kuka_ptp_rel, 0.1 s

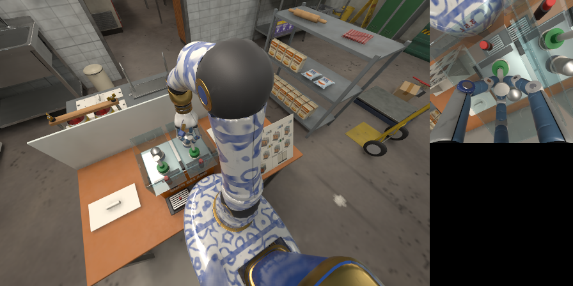R joints -13 7 -12 120 6 63 -32, 372 25 343, -19 6 -98, 86 50 -13, 9, tips 0 -14 146, 11 6 146, -10 6 146. Torso joints 587. Base. Camera 2 117 878, 47 -27 -84, -49 -87 0

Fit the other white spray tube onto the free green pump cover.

PTP_REL {A1 -0.16, A2 -1.11, A3 0.07, A4 1.49, A5 -0.39, A6 -1.90, A7 0.33}
GRIP(0.0)
